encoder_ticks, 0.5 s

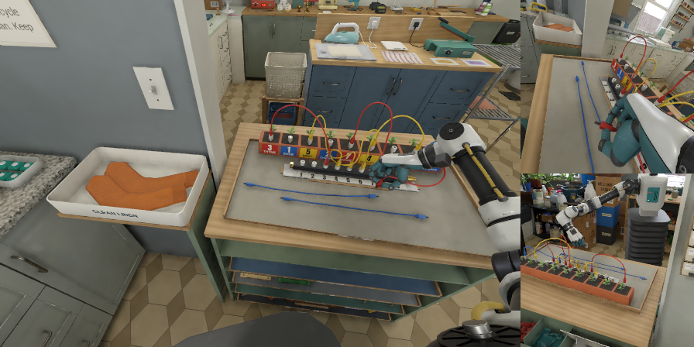R joints 19 62 77 98 -82 -35, 435 -486 122, -14 31 -94, 86 51 4, 2, tips 18 34 107, 19 57 107, 7 45 62, -11 43 56, -22 42 51. Torso joints 381. Base. Head -13 45. Camera 80 -25 644, 68 -16 -72, -23 -97 0
2262,2751,2928,3160,1118,1655,2,18,34,107,19,57,107,7,45,62,-11,43,56,-22,42,51,381,0,0,2048,1900,2560

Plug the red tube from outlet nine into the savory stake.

2279,2770,2907,3116,1188,1307,0,18,44,102,21,47,102,7,45,62,-10,42,56,-22,41,51,381,0,0,2048,1899,2560
